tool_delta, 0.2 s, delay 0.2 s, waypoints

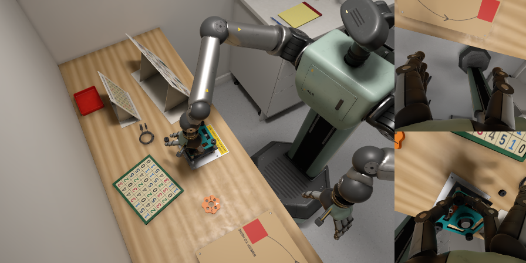R -68 1101 567, -4 100 3, -90 -5 42, 19, tips 0 -22 145, 23 103 128, 0 15 148, -23 103 129. L 368 945 255, 0 100 0, -60 0 80, 126, tips 0 76 145, 23 -74 147, 0 -74 147, -23 -74 147. Base. Camera 1222, -3 86 51, 100 4 0

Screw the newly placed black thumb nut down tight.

R497499500500494609486t500502500i500500500m500497498r500501499 L500501500501500500500 B500499500
